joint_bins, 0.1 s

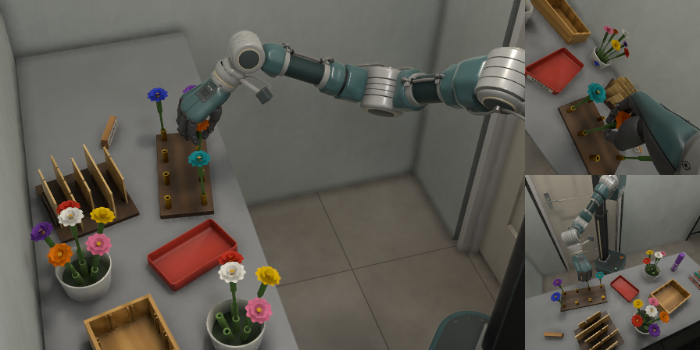R joints -29 46 77 82 55 -74 -33, 195 -757 152, -3 -18 -98, 89 -46 5, 8, tips 15 34 124, 21 57 125, 4 57 125, -13 53 122, -28 55 109. Torso joints 723. Base. Camera 1273 -33 1318, -63 -33 -71, -46 89 0

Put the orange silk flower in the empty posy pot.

127 131 131 129 129 124 130 13 128 128 128 128 128 128 128 128 128 128 128 128 128 128 128 128 128 128 128
